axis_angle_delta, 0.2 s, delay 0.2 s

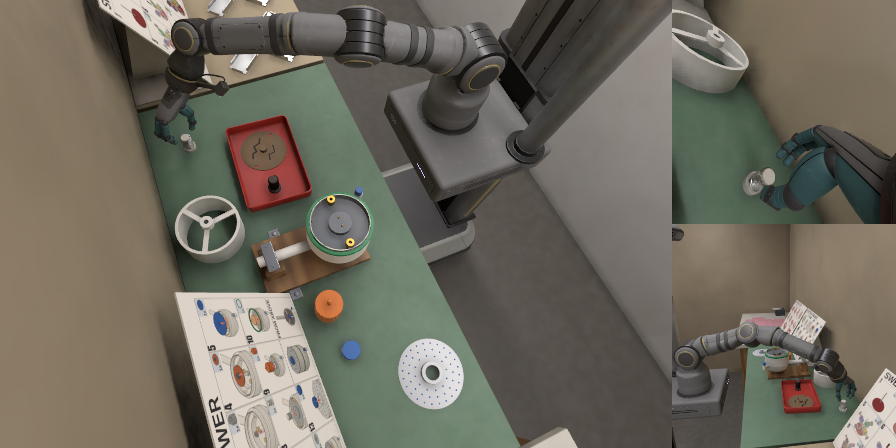R 665 -145 63, 0 0 -100, 93 36 0, 36, tips 13 15 104, 20 64 105, 5 64 105. Base. Camera 575 450 804, -19 -33 -92, -93 37 5

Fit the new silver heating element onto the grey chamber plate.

position: 0.0 0.0 -3.1; rotation: -0.40 -0.91 0.08 0.2; gripper: 3.7; thumb: 0.0 0.0 0.0; index: 0.0 0.1 0.0; middle: 0.0 -0.1 0.0
base: 0.0 0.0 0.0
